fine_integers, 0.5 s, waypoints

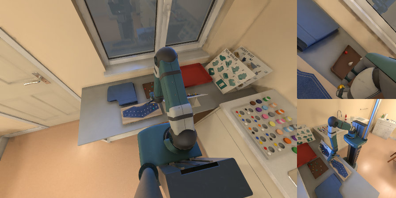R 480 37 82, 0 0 -100, 100 6 0, 2, tips 15 34 124, 16 58 126, 6 44 68. Base. Camera 6 160 933, 50 -9 -86, -19 -98 0
47984,3729,8163,21561,22812,-16,155,1507,3441,12436,1566,5822,12607,638,4369,6830,0,0,0

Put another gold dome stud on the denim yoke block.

43584,5708,7177,21016,23373,-54,0,1539,4056,12268,1649,5162,12370,630,4362,6842,0,0,1
